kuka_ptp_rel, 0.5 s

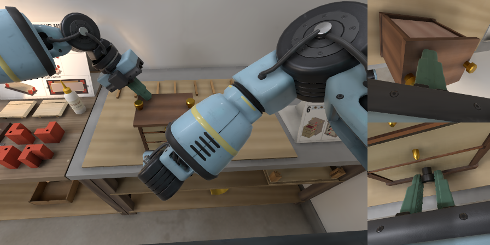R joints 128 -5 -127 112 48 -74 133, 457 30 51, 67 0 -74, 0 -100 0, 19. L joints 122 34 -97 85 -61 63 -137, 570 85 191, 0 -55 -84, -1 -84 55, 0. Torso joints 416. Base. Head -3 50. Camera 183 -4 519, 64 -3 -77, -5 -100 0

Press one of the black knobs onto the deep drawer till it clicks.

R: PTP_REL {A1 0.91, A2 -0.84, A3 -0.11, A4 2.25, A5 0.16, A6 -1.16, A7 2.20}
R: GRIP(35.6)
L: PTP_REL {A1 1.96, A2 0.57, A3 1.86, A4 -0.30, A5 2.10, A6 1.78, A7 2.22}
